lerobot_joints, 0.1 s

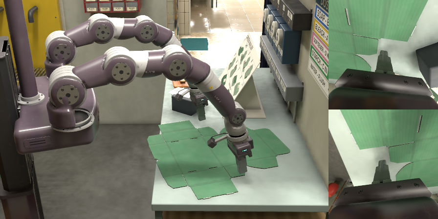R joints 3 72 8 62 1 27 -3, 606 -213 47, 18 0 -98, 0 100 0, 0. L joints 2 70 15 56 1 30 -3, 604 203 43, 16 0 -99, 1 100 0, 0. Torso joints 855. Base. Camera 47 -1373 909, 22 87 -44, 97 -26 -3
{"right_j1.pos": 2.7, "right_j2.pos": 72.1, "right_j3.pos": 8.2, "right_j4.pos": 62.2, "right_j5.pos": 0.9, "right_j6.pos": 27.3, "right_j7.pos": -3.4, "right_grip.pos": 0, "left_j1.pos": 1.6, "left_j2.pos": 70.1, "left_j3.pos": 14.7, "left_j4.pos": 56.4, "left_j5.pos": 0.7, "left_j6.pos": 29.5, "left_j7.pos": -2.7, "left_grip.pos": 0, "t1.pos": 855.1, "forward.pos": 0.0, "left.pos": 0.0, "turn_left.pos": 0.0}

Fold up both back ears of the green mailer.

{"right_j1.pos": 2.5, "right_j2.pos": 76.2, "right_j3.pos": 8.0, "right_j4.pos": 58.9, "right_j5.pos": 0.8, "right_j6.pos": 26.7, "right_j7.pos": -3.1, "right_grip.pos": 1, "left_j1.pos": 1.6, "left_j2.pos": 74.6, "left_j3.pos": 13.7, "left_j4.pos": 52.8, "left_j5.pos": 0.7, "left_j6.pos": 29.6, "left_j7.pos": -2.7, "left_grip.pos": 0, "t1.pos": 855.0, "forward.pos": 0.0, "left.pos": -0.2, "turn_left.pos": 0.0}
